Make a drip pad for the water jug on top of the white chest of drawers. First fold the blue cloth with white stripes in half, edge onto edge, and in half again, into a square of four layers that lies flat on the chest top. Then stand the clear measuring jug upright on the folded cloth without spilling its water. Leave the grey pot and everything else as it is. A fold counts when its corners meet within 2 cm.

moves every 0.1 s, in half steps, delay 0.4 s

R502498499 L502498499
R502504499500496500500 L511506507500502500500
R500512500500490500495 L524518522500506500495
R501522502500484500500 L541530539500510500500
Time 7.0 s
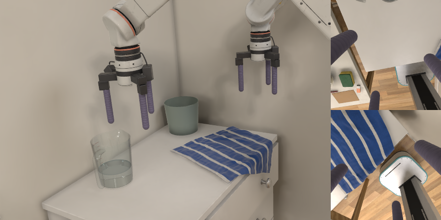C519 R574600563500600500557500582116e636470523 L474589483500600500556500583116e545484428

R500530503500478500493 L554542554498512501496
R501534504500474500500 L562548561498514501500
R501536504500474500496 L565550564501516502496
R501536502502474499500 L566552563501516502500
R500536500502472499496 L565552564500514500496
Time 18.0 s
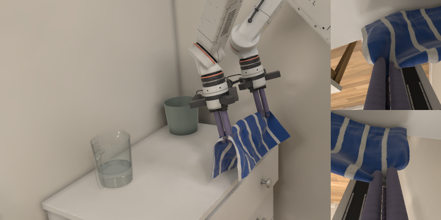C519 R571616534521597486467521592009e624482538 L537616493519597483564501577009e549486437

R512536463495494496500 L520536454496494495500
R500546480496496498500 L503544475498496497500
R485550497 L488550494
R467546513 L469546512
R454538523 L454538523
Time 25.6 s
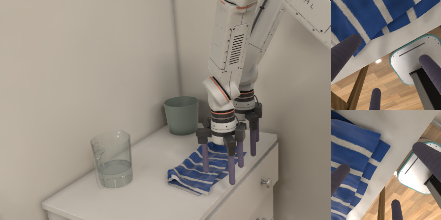C519 R553639534500600499577500564109e599491511 L532639493501600499581500559101e550491446

R502512499 L503512500500500500500
R502500499
hold
L502498499
L500500500
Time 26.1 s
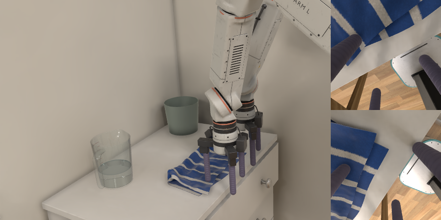C519 R554648533501600499578500563109e595497513 L533648493500600498581501558101e548496451

hold
L500500500
R501498502
hold
hold
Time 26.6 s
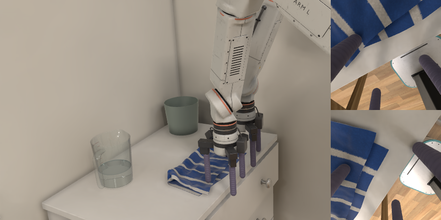C519 R554648533500600500578500563109e595497513 L533648493500600498581501558101e548497451

hold
R502500499 L502500499
R503502498502500499500 L503502498
R503504498 L503504498500502500500
L502504499
R503502498500502500500 L502504499
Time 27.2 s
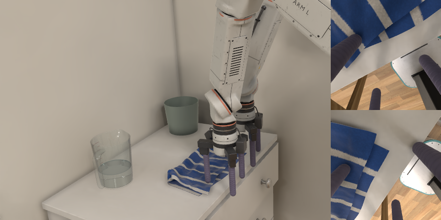C519 R553648534500600499578500563109e595497513 L533648493500600498581501558101e548497451

R504502495500504500500 L500504497498504501500
R504504495500506497497 L498504497497508500503
R505504494500510497500 L498504497497510500500
R504502492500510500495 L496504495497510500503
R505504494500510500500 L496504495497510500500
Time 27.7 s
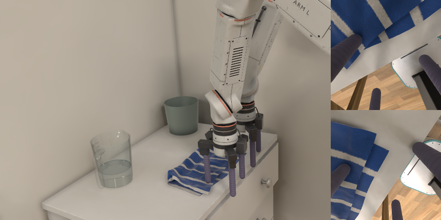C519 R554648533500600500579500561109e594497513 L532648493500600499582501557101e548497451

R505504494500512497500 L498504497497510500500
R505502491500512497500 L496504495497510500500
R505502491499512498497 L496504495497510500504
R505502494499512498500 L498502494497510500500
R505502494500510497500 L498502494497510500500
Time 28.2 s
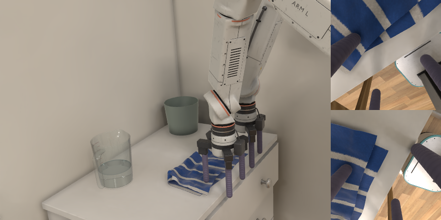C519 R554648532500600500584500554104e594497510 L531648493500600499587501549105e546497449

R505502494502508499500 L499504496497508500500
R504502495500506500500 L499504496
L500502497496502501500
hold
L502504496
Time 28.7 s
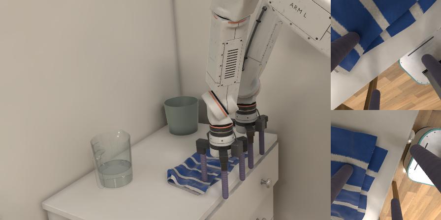C519 R554648530500600500589500545101e594497508 L530648492500600500591500541109e544498448

L502504496
R504498499499496498497 L502498496
R509488498499488498500e509492515 L502488496
R510480500502484499490e513486517 L500482497497502500497
R510480500502484499496e511488514 L500482497
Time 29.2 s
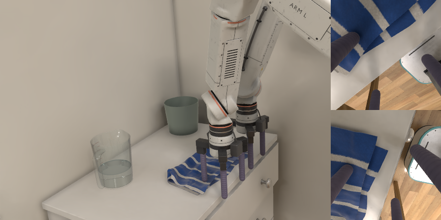C519 R555648530500600500590500544101e594497508 L530648492500600499591501541109e544498448

R510484503500482500497e507494512 L498484497500506500492
R508488507499480498500 L494488495500512500500
R505490509499478498484 L488488491499516498489
R506490511499472498500 L484490489499520498500
R507490512500468497488 L481490489499524498486
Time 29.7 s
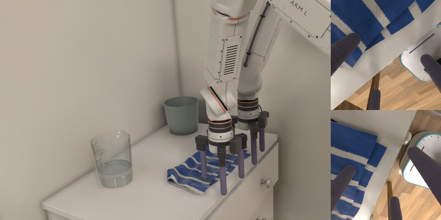C519 R557644530501600500582499557094e597493511 L529645491500600498592501538101e544496446

R507490515500466497500 L480490487496526498500
R508490517500464497488 L478490484496528498485
R506492518499464496500 L478492484499530498500
R505492516499464496488 L478492484499530498485
R508492517500464497500 L476492486498530497500
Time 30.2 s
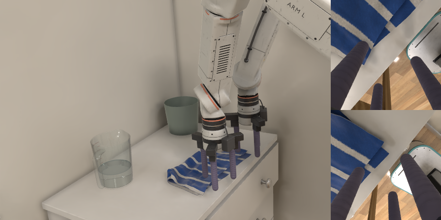C519 R558642534503600500564498577066e600491516 L524642489501600496598500518076e539496439

R506492518500466497490 L477492487498530497488
R507494515500468497500 L480494487499528498500
R504494512500474497495 L483494488497522500494
R505496509500480497500 L490496490497516500500
R502496506500488500500 L494496495500510500500
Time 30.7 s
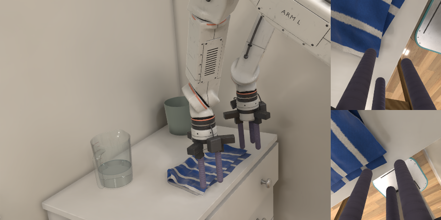C519 R559640539506600501533497594031e602491522 L517640485502600494599497489035e531498431

R501498502500496500500 L498498497500504500500
hold
hold
hold
R503498500
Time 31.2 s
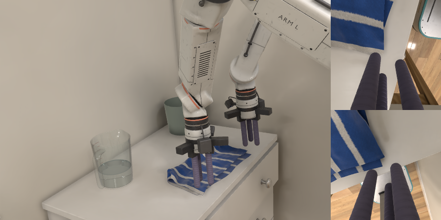C519 R560639541507600502518497598026e603491525 L514639483502600492597496476029e529499427

hold
R504498499 L504496499
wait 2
L502498499
hold
R502500499500500500503 L502500499
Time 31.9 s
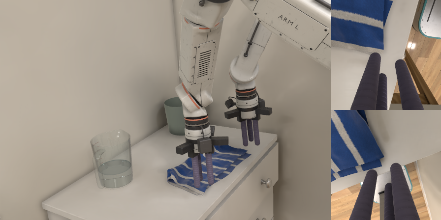C519 R560639541508600502518496598026e603491525 L515639483502600492597496476029e529499428

R502506499501508502500 L500508500
R500516497501518502500 L498516501e487520503
R500526497500518503500 L498526501503498500500
R500530500500512503500 L499530498
R503526500500506500500 L500526500
R502518499 L501516502
R502508499 L503508500
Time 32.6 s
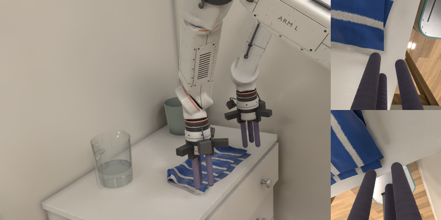C519 R560642541507600502526496597029e601493524 L514642483502600493597496476029e527502428

hold
hold
hold
hold
L502498499
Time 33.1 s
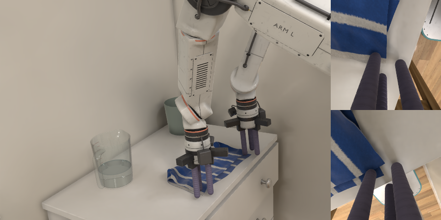C519 R560648541507600502530497595029e599496525 L514648483502600493597496477029e526505430

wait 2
R502500499 L502500499
R502504499500502500500 L502502499
R502506499 L502504499
L503504500
R503504498500504500496 L504504499500498500497
R505504496500512500500 L504504499499492498500
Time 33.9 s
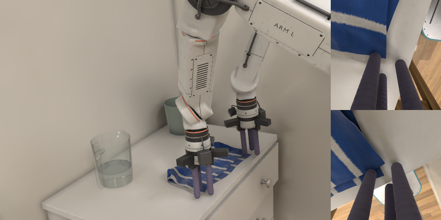C519 R560648541507600502530497595029e598497525 L514648483502600494597497477029e526505430

R505502494500518500492 L506504498499486498495
R505502494499524498500 L508502497500482500500
R507502492499528498496 L509502495500480500497
R507504492500528500500 L508502497499480498500
R505502494500528500497 L506502498499482498500
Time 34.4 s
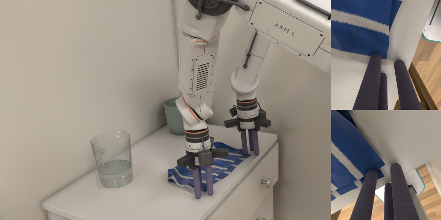C519 R560648540506600502538496592021e598497523 L514648483502600494598497482024e527505431

R505502494499530498500 L506502498499482498500
R505502494497530500500 L507502499500482500500
R505502494498528501500 L507502499500484500500
R506504495500520500500 L506502498499488498500
hold
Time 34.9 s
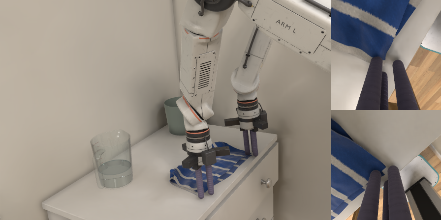C519 R560648539507600500561496579015e597497521 L515648483503600494600497500021e529503433

hold
R503504498499502498500
hold
hold
hold
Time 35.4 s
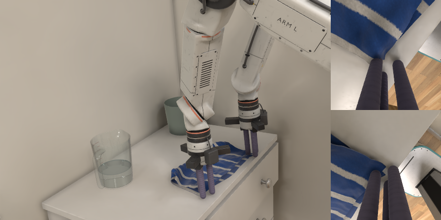C519 R560648538506600499572496569015e597496520 L516648483504600494600497508021e530503434

hold
R503484498 L503484498500500500503
R503466498500498500504 L503466498500498500504
R497462500498492501500 L503460500
R490466503498486501507 L507466499500498500503
R481474507497480500500 L508474504501498502500
R473480508497474500503 L508480507501498502500
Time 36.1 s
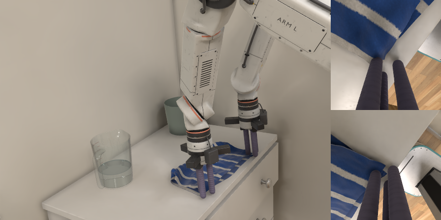C519 R560646538507600499572496569015e598494518 L516646483504600494600497508021e531500433

R471484508497470502500 L509482508501496502500
R468482507497466502504 L511482507501496502505
R466482509497464502500 L512482506503496500500
R465486510497464502503 L511484507503496500503
R463488508498464501500 L509488505501496502500
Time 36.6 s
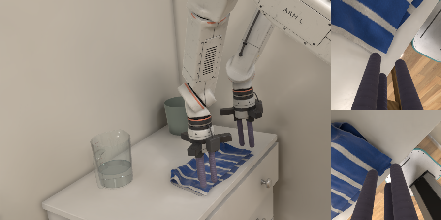C519 R555638540506600498558498581025e602492522 L517638484503600495599498511028e534495431

R465488507498464501504 L509488505501496502500
R466488509497464502500 L511488507501496502500
R466488509497464502503 L511488507502496503505
R466488509497464502500 L511488507502496503500
R466488506497464502503 L511488507501496502500
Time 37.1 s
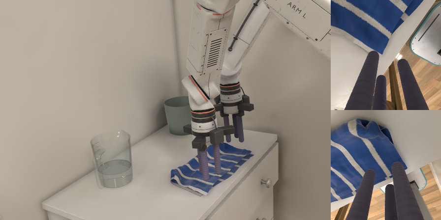C519 R545635542506600497527501596035e602495528 L520635486502600497599498515036e537492431

R468490504497464502500 L512490509501496502500
R468490504497464502500 L512490509501496502505
R470490503497464502500 L512490509503496500500
R471490502497462502505 L512490509503496500500
R473492501497462502500 L512492509501496502500
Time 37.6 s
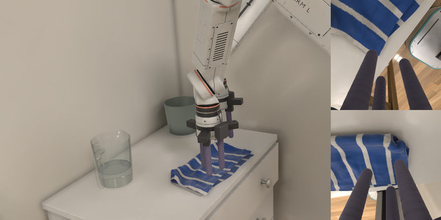C519 R535632545505600496492505600042e601499535 L522632488500600499598500519041e541489432

R473492498497464502503 L512492509501496502505
R476494498497464502500 L511492511502496503500
R476492496498464501500 L511494511502496503500
R478492494498464501500 L513494510501496502500
R478494494497464502505 L513494510503496500504
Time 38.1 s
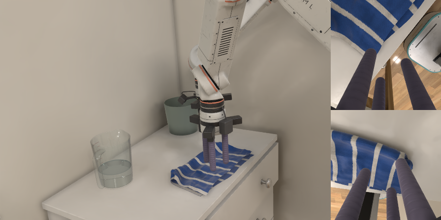C519 R526630546505600494457507590050e600505540 L525630491499600500597501522050e544487433

R479496493497466502500 L511494511503496500500
R482496493497466502500 L511494511501496502500
R485496491497468502500 L510494513501496502500
R487494490497470502503 L511496511501496502503
R489496489498470501500 L510498510501496502500
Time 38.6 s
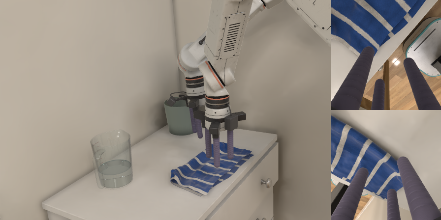C519 R520628545506600494428509569055e598511543 L528628494497600502596502526055e548486436

R489498489498470501500 L510498510501496502500
R489498489498472501500 L510496510501498502500
R489496489497472502504 L511498511501498502504
R490496487497468502500 L511498514504496502500
R489498486497464502500 L511498514504496502500
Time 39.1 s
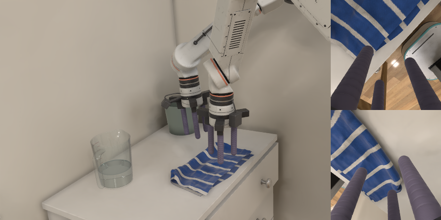C519 R515628542507600493411509544058e596515545 L530628498496600503595503530058e552485439

R488498484497464502500 L513498513501496502500
R488498481497464502504 L514498515501496502504e503506513
R489498483498464501500 L512496516501496502500
R488498484498464501500 L512496516502496503500
R489498486497464502500 L513498513504496502500
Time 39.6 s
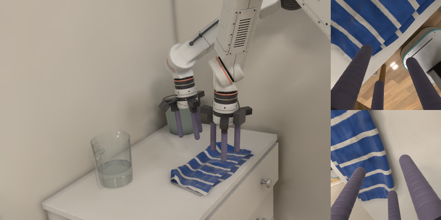C519 R512627539508599492401508514062e595519545 L533627502494600505594504533062e555485442

R490496487497468502503 L513498513503496500503
R493498488498472501500 L510498513501496502500
R493498488498476501500 L507498509
R495498491498482501500e493520501 L508498507
R497498492498488501500e495520504 L505498504501498502500
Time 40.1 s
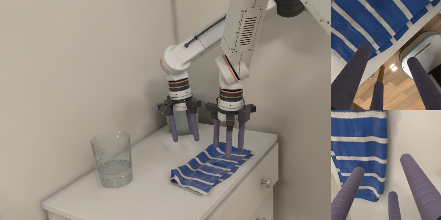C519 R508627535509599493403507479069e592524545 L536627506492599506593505537069e559485445

hold
L503498498
R502496499500500500500
L502498499
R503498498 L499498498502502499500
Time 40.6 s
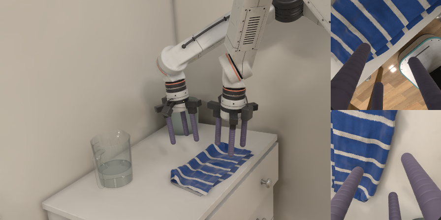C519 R506627533509599493408506461069e591527545 L538627509491599507592506539069e561485447

R510500497501506502500 L492500493505504496500
R519500495501514502500 L482500486506508495496
R528500491503524500500 L468500479512514493500
R535502490503530500497 L458500475517516492493
R539504488503530500500 L454502470517518489500
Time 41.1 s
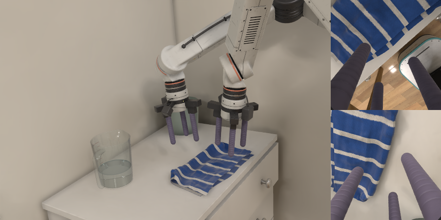C519 R506627533509599493408506462069e592526545 L537627509491599508592505538069e559485445

R541504488504532499500 L455500471517520489496e414530418
R543504487504534499500 L455502471518520491500e424534422
R545504483503534500500 L458504475518520491496e427542422
R543506477504534502500 L460508478519520488500e429554421
R540510474504532502500 L463510481517520489497
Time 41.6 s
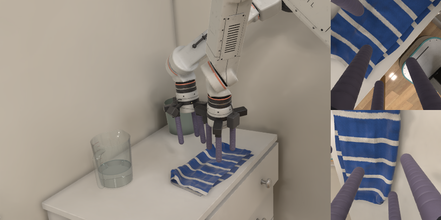C519 R515629531506600493401505486066e597516546 L527628502502598521597493524058e538489426

R540512469503532500500 L465512481518520491500
R541512465503534500500 L468516484518520491497
R542514460503534500500 L472518486519520488500
R542516460503532500500 L476520488519518488497
R538516458503530500500 L477520490518518491500
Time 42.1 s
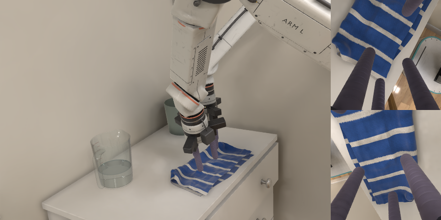C519 R526631525503600496402504519066e601506542 L515630496517592536598481503051e520504403

R536514462503528500500 L478518492517516492500
R531512468503526500500 L482516493512514493500
R526510472503520500500 L486512495511512494497
R520506480500514500500 L490508497509508495500
R515504486500510500500 L495506496506506498500
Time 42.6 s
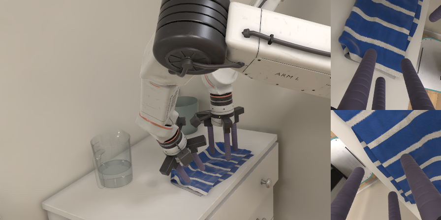C519 R536636514501600498413502549066e600497529 L507636493533582546594473481045e509527386

R511502494500506500500 L499502498
L501498502502500499500
hold
hold
R502498499
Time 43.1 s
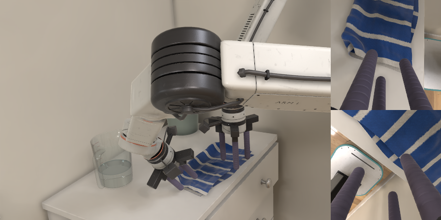C519 R542638508501600500421501562066e598495522 L503639491541577549591470470042e507536383

hold
hold
hold
L506498501
hold
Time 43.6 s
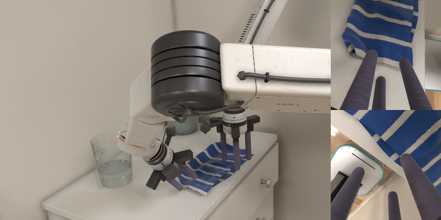C519 R542638507501600499422501562066e598495522 L503639491542576550591470470042e507536383

L503498500
hold
L503498500500508500500
L504498499500522500500
R503500500 L506498498500530500500
R503502500 L506498498500534500500
R503502500 L505500496498538501503
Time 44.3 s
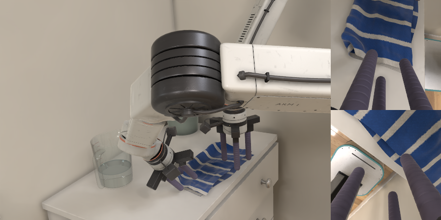C519 R542638507501600499422501562066e598495522 L504639491542576549590470469042e507537384

L506498498501538502500
R501500502 L506500498500536500500
R503502500 L505498496500536500500
R503502500 L505498496500536500500
L504500495498538501500
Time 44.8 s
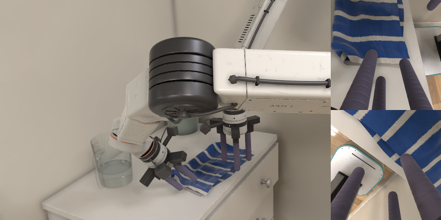C519 R542639507501600499422501562066e598496522 L504639491555576534576470443045e506540393

R503500500 L505500496498538501500
R503502500 L503498498500536500500
L504500495500536500503
R500500500 L502500493500538500500
R502500499 L502498496500538500500
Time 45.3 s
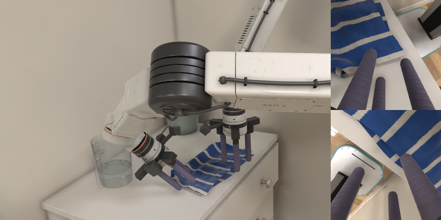C519 R542639507501600499422501562066e598496522 L505640489564576512551470420045e506544407

R503502500 L502498496498536501500
L502500496500536503500
R503500500 L501500494501536502500
R503500500 L499498496500536500500
R503502500 L499498496498538501500
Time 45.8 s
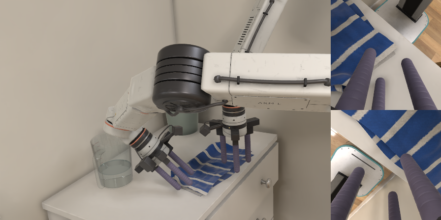C519 R542640507501600499422501562066e597497521 L505640488564576490520470407048e508547419

L500500497498538501503e515518542
R503502500 L500500497500536500500
L499500496500536500500
R502500499 L498498497500538500500
R502500499 L498498497498538501500
